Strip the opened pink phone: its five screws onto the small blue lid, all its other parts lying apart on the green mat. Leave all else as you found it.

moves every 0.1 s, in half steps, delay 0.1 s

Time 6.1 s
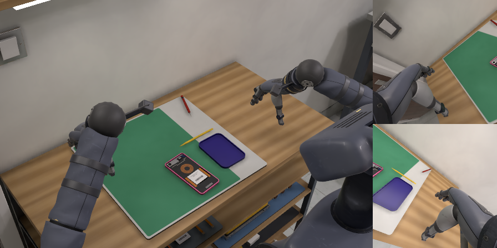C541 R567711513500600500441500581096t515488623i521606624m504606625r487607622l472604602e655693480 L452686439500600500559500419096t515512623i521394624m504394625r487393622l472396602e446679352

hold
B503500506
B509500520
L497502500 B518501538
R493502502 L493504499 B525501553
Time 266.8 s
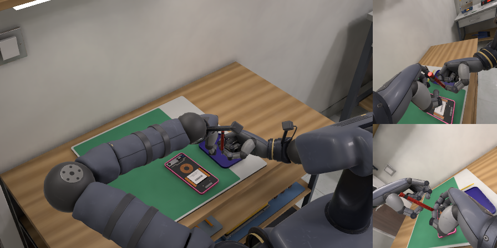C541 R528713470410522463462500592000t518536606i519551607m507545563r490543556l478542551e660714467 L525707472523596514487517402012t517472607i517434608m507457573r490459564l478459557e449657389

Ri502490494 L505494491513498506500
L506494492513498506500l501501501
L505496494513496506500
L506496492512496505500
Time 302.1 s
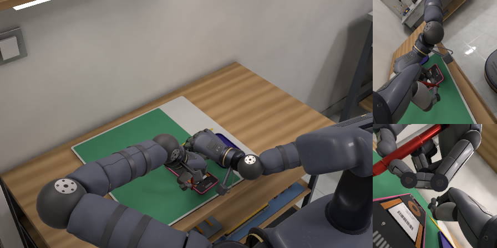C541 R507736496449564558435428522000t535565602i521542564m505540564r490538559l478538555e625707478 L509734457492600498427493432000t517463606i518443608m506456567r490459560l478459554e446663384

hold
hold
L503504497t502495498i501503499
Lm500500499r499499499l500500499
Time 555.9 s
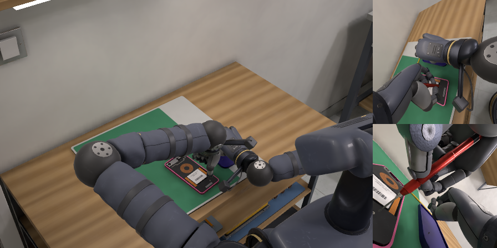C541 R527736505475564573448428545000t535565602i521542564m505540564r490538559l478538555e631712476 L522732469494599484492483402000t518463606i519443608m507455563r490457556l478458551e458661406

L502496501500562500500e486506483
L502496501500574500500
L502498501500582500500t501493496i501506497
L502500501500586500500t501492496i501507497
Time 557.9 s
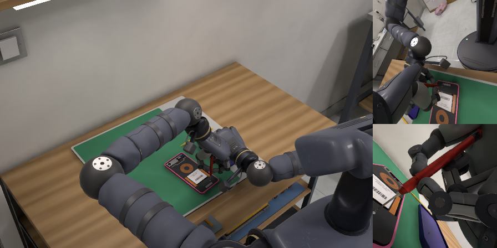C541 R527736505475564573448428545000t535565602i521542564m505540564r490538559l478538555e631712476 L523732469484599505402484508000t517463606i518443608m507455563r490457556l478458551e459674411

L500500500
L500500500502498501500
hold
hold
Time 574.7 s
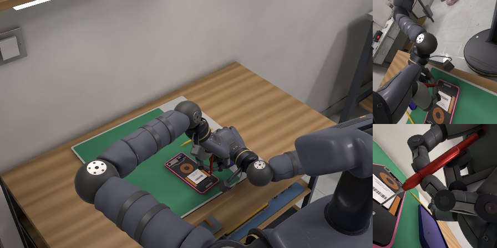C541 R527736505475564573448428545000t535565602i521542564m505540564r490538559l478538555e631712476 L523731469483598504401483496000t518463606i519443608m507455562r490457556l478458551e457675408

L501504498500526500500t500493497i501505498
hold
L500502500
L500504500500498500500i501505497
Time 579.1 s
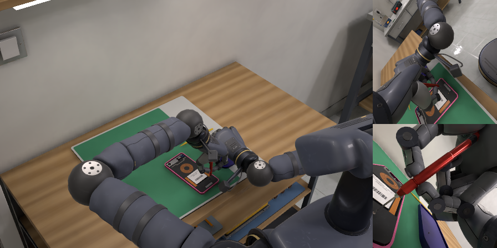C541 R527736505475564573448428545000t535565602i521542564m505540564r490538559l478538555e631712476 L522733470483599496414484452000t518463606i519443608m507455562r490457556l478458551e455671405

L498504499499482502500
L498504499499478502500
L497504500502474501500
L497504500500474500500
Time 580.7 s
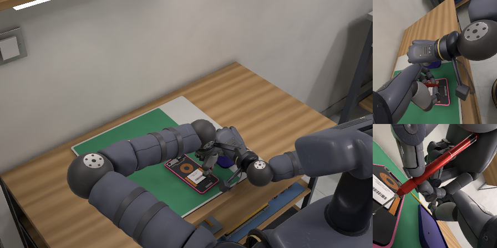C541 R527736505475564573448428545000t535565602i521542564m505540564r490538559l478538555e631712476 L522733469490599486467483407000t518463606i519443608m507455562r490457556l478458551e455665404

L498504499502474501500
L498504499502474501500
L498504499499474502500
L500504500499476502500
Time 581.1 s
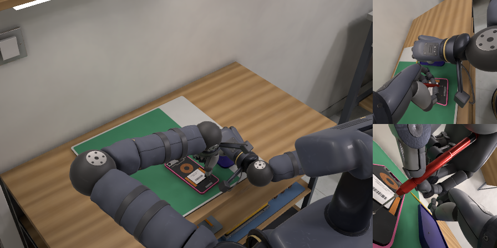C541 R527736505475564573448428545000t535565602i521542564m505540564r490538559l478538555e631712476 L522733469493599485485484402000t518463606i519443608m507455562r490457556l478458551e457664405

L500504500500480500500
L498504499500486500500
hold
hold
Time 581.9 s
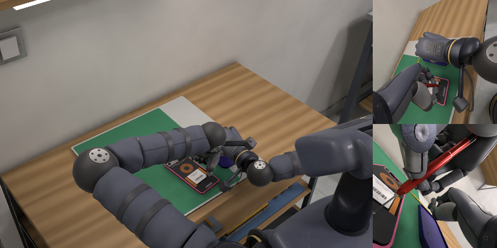C541 R527736505475564573448428545000t535565602i521542564m505540564r490538559l478538555e631712476 L522733468495599484499484401000t518463606i519444608m507455562r490457556l478458551e458664407

L500504497500480500500
L498504499500474500500
L498504499500472500500
L500504497499470502500
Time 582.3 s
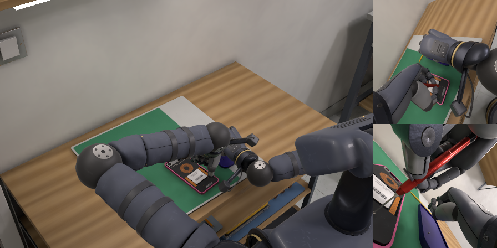C541 R527736505475564573448428545000t535565602i521542564m505540564r490538559l478538555e631712476 L522733468498599483515484402000t518463606i519444608m507455562r490457556l478458551e459663408

L501504498499470502500
L501504498499470502500
L500504497500470500500e513496513
L500504497500472500500
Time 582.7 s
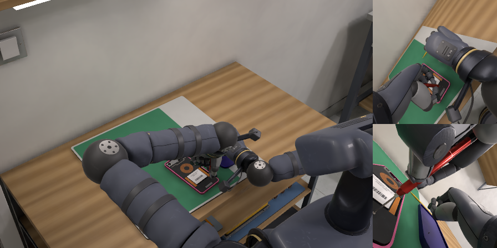C541 R527736505475564573448428545000t535565602i521542564m505540564r490538559l478538555e631712476 L522733468501599483536484408000t518463606i519443608m507455562r490457556l478458551e462663411

L501504498499472502500
L501504498497470500500
L501504498498470499500
L501504498500472500500
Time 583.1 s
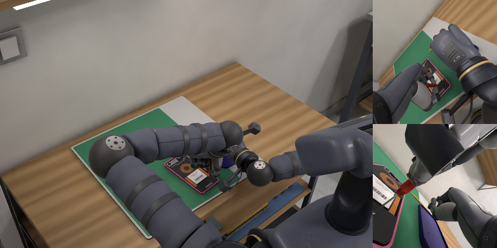C541 R527736505475564573448428545000t535565602i521542564m505540564r490538559l478538555e631712476 L522733468505598483555483418000t518463606i519443608m507455562r490457556l478458551e465662414

L501504498500472500500e517496514
L501504498499470502500
L501504498499470502500
L501504498500470500500
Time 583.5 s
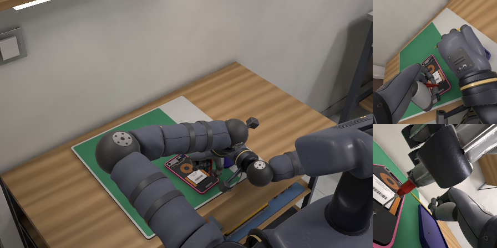C541 R527736505475564573448428545000t535565602i521542564m505540564r490538559l478538555e631712476 L522733467508599485571484432000t518464606i519444608m507455562r490457556l478458551e468662417

L501504498500472500500
L501504498498472499500
L501504498498470499500
L501504498499470502500
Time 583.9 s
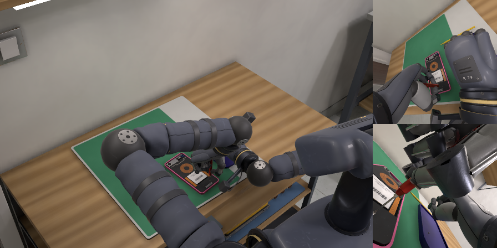C541 R527736505475564573448428545000t535565602i521542564m505540564r490538559l478538555e631712476 L522733467512598487584483449000t518463606i519443608m507455562r490457556l478458551e470662419

L503504500499472502500
L503504500500472500500e514502511
L501504498500470500500
L501504498498470499500
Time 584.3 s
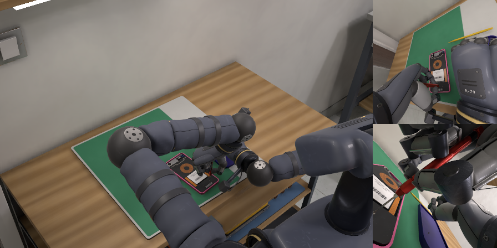C541 R527736505475564573448428545000t535565602i521542564m505540564r490538559l478538555e631712476 L523733467514599490593484468000t518463606i519443608m507455562r490457556l478458551e473663422

L500504500498472499500
L503504500500472500500e515498510
L503504500499470502500e518488510
L503504500499470502500e519482508
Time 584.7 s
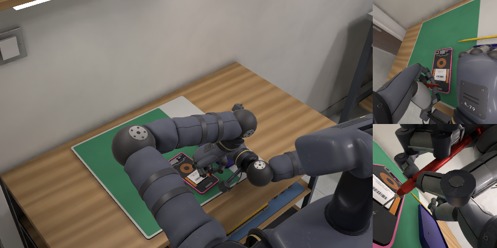C541 R527736505475564573448428545000t535565602i521542564m505540564r490538559l478538555e631712476 L523733467516598494598483489000t518463606i519443608m507455562r490457556l478458551e476663424

L503504500500470500500
L500504500500472500500
L500504500498478499500
L502504501498486499500
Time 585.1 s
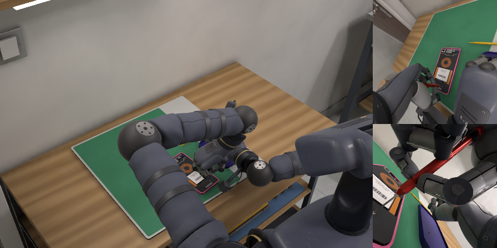C541 R527736505475564573448428545000t535565602i521542564m505540564r490538559l478538555e631712476 L523733467517599497598483510000t518464606i519444608m507455562r490457556l478458551e479661425

hold
L501504498500498500500
hold
hold
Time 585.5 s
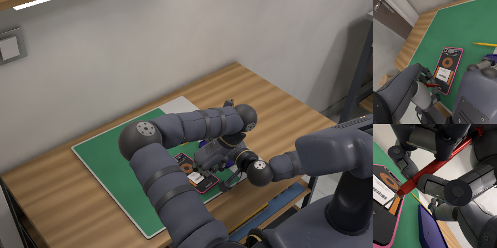C541 R527736505475564573448428545000t535565602i521542564m505540564r490538559l478538555e631712476 L523733467517598498597483515000t518464606i519444608m507455562r490457556l478458551e479662425

hold
hold
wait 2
L500500500
L500496500498502499500
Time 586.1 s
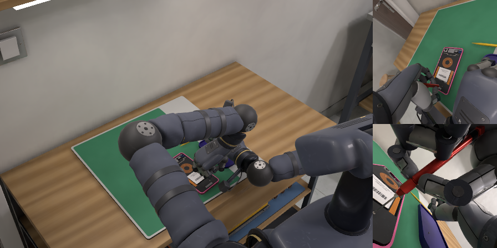C541 R527736505475564573448428545000t535565602i521542564m505540564r490538559l478538555e631712476 L523733467517598498597483515000t518464606i519443608m507455562r490457556l478458551e479662425

L500494500497514500500t501492496i500505497
L499492502497532500500t501493496i500504497e497488495
L499494502499554502500e489484488
L499496502500570500500
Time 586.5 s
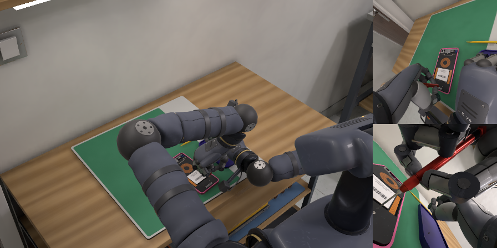C541 R527736505475564573448428545000t535565602i521542564m505540564r490538559l478538555e631712476 L523732467517598493599483498000t518463606i518443608m507455562r490457556l478458551e478661425

L497498500500584500500
L497498503500594500500t501492496i501506497e461488468
L497498503500598500500i501507497
L500498503500598500500t501491495
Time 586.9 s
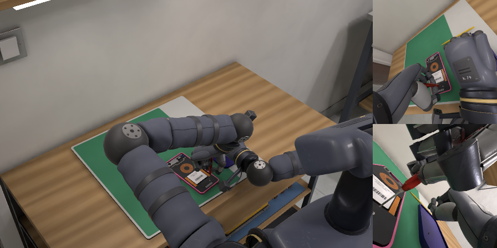C541 R527736505475564573448428545000t535565602i521542564m505540564r490538559l478538555e631712476 L522731468509598484577483438000t518463606i518443608m507455562r490457556l478458551e472658420

L500500503500598500500e453502456
L500500503501600498500
L500500503501600498500
L500500503500598500500e462514461
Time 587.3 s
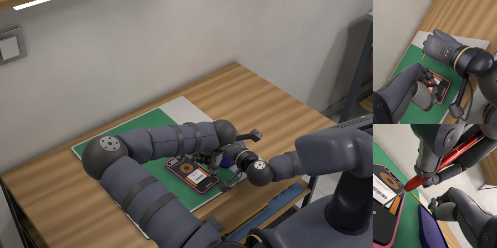C541 R527736505475564573448428545000t535565602i521542564m505540564r490538559l478538555e631712476 L522731468496598483514483402000t518463606i518443608m507455562r490457556l478458551e462659411

L502500501500596500500
L502500501500594500500
L502500501500592500500
L503500503501590498500
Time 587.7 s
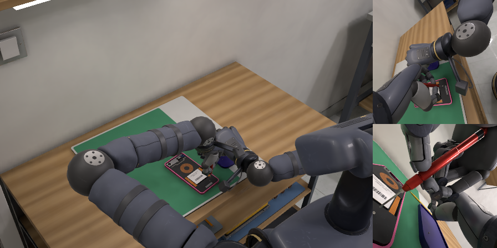C541 R527736505475564573448428545000t535565602i521542564m505540564r490538559l478538555e631712476 L522731469485598489447483417000t518463606i518443608m507455562r490457556l478458551e456663404

L502500501501592498500
L502500501500594500500
L503500500500588500500e514528524
L503500500500578500500
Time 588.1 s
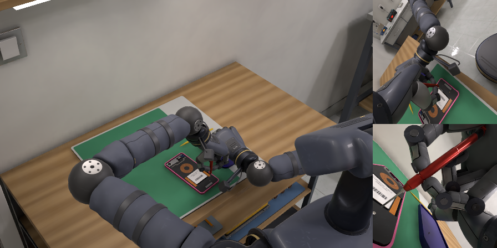C541 R527736505475564573448428545000t535565602i521542564m505540564r490538559l478538555e631712476 L522731470482598501406484470000t518463606i518443608m507455562r490457556l478458551e455671405

L503500500500562500500
L503502500500544500500t501493496i501506497
L501502498500526500500t501494497i501505497
L501504498
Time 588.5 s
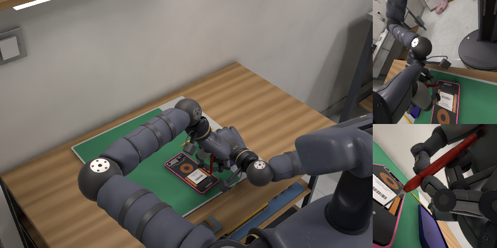C541 R527736505475564573448428545000t535565602i521542564m505540564r490538559l478538555e631712476 L523731470485598508402484510000t518463606i518443608m507455562r490457556l478458551e458675410

L501504498
L500502500500498500500t500494497
L500502500500496500500
L500502500500494500500
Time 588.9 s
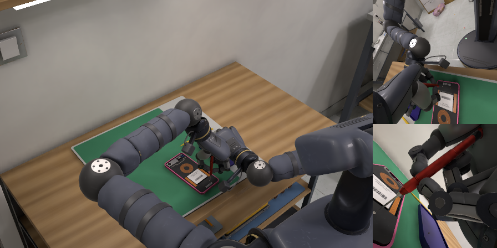C541 R527736505475564573448428545000t535565602i521542564m505540564r490538559l478538555e631712476 L523732470485599508402484511000t518463606i518443608m507455562r490457556l478458551e459676410

L500500500500492500500
L500500500502492501500
hold
L500498500500496500500
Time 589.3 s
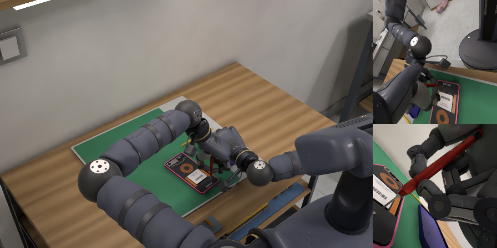C541 R527736505475564573448428545000t535565602i521542564m505540564r490538559l478538555e631712476 L523732470484598508402483506000t518463606i518443608m507455562r490457556l478458551e458676410

hold
hold
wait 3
L498502499500498500500
L498502499500496500500e500494500
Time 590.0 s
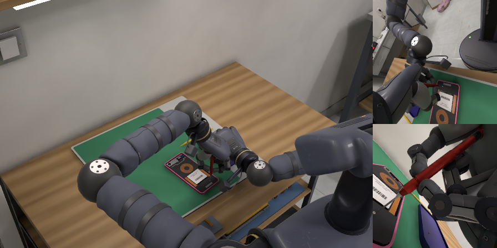C541 R527736505475564573448428545000t535565602i521542564m505540564r490538559l478538555e631712476 L523732470484598507401484505000t518463606i518443608m507455562r490457556l478458551e458675410

L500502500500496500500e500494500
L500500500500494500500e500496500
L501502498500492500500e497496495
L500502500500492500500
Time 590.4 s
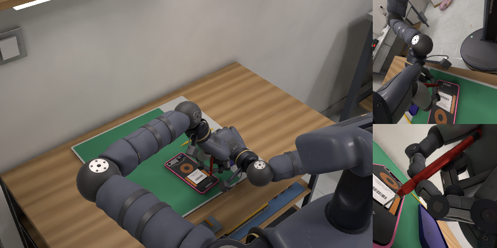C541 R527736505475564573448428545000t535565602i521542564m505540564r490538559l478538555e631711476 L523733470484598506401484500000t518463606i518443608m507455562r490457556l478458551e458675409

L500502500500492500500
L497502500500490500500t501493496i501506497
L497504500500488500500
L497504500500486500500
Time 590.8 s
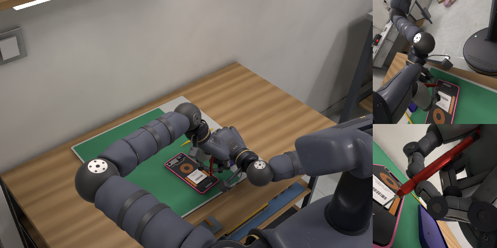C541 R527736505475564573448428545000t535565602i521542564m505540564r490538559l478538555e631712476 L523733470483598505402484493000t518463606i518443608m507455562r490457556l478458551e457674408

L499504502500484500500t501492496i501507497
L500504500500482500500
L498504499500480500500
L497504500500478500500t501491495
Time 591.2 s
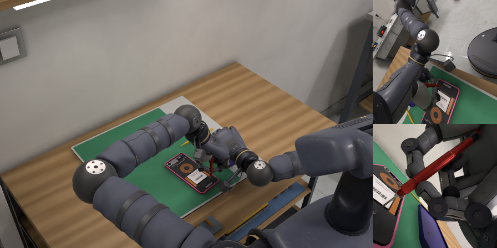C541 R527736505475564573448428545000t535565602i521542564m505540564r490538559l478538555e631712476 L523733470483598503403484481000t518463606i519443607m507455562r490457556l478458551e456673407

L497504500500476500500
L497504500500474500500
L497504500499474502500
L497504500499476502500e500486497
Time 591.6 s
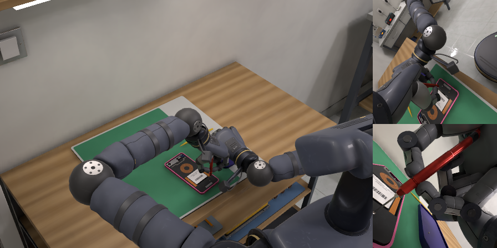C541 R527736505475564573448428545000t535565602i521542564m505540564r490538559l478538555e631712476 L522733470483599500408484464000t518463606i519443608m507455562r490457556l478458551e455672405

L498504499500482500500
L498504499500488500500
hold
hold
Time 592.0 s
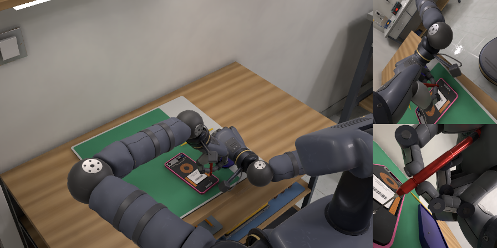C541 R527736505475564573448428545000t535565602i521542564m505540564r490538559l478538555e631712476 L522733469483599498413484453000t518463606i518443608m507455562r490457556l478458551e455670404

hold
hold
L498504499500494500500
L498504499500488500500
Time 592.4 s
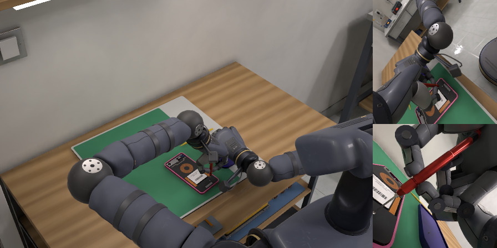C541 R527736505475564573448428545000t535565602i521542564m505540564r490538559l478538555e631712476 L522733469483599498414484452000t518463606i519443608m507455562r490457556l478458551e455670404

L498504499500482500500
L497504500499478502500
L497504500499476502500
L500504500500474500500e503486500
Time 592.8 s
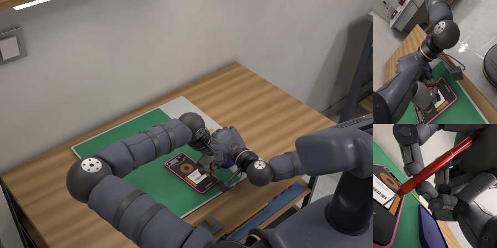C541 R527736505475564573448428545000t535565602i521542564m505540564r490538559l478538555e631712476 L522733469483598495421484440000t518463606i518443608m507455562r490457556l478458551e455668404

L498504499500474500500
L498504499500474500500
L498504499500474500500
L498504499499474502500
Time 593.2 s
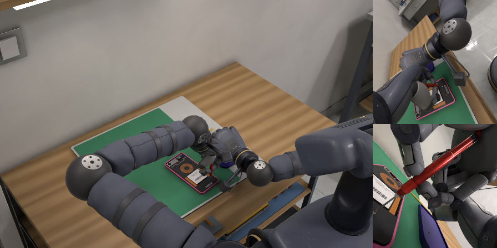C541 R527736505475564573448428545000t535565602i521542564m505540564r490538559l478538555e631712476 L522733469485599492434484426000t518463606i519443608m507455562r490457556l478458551e455666403

L498504499499474502500
L498504499500474500500
L498504499500474500500e506486502
L498504499499474502500
